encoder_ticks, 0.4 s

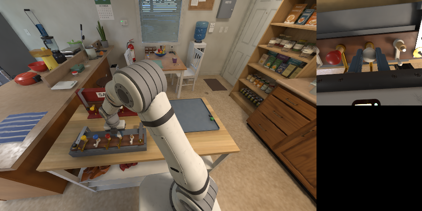R joints -45 28 111 0 41 47, 411 349 122, 0 0 -100, -3 -100 0, 27. Torso joints 553. Base. Camera 7 141 730, 73 -9 -68, -12 -99 0
1537,2366,3308,2047,2515,2579,27,553,0,0,2048

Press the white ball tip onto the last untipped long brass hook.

1537,2365,3306,2047,2519,2579,39,554,0,0,2048
